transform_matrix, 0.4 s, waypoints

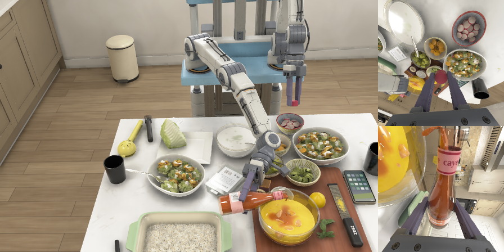R 1048 -42 154, 90 -40 -20, 15 -15 98, 62. L 627 169 226, 42 -2 -91, -51 83 -25, 30. Camera 1782 -124 1035, -78 -7 -62, -4 100 -6
right matrix: 0.418 0.151 0.896 1.048 0.906 -0.151 -0.397 -0.042 0.075 0.977 -0.200 0.154; gripper: 0.062
left matrix: -0.753 -0.506 0.421 0.627 -0.564 0.826 -0.017 0.169 -0.339 -0.250 -0.907 0.226; gripper: 0.030

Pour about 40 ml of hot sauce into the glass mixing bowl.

right matrix: 0.418 0.149 0.896 1.048 0.906 -0.149 -0.397 -0.042 0.075 0.977 -0.198 0.155; gripper: 0.051
left gripper: 0.025
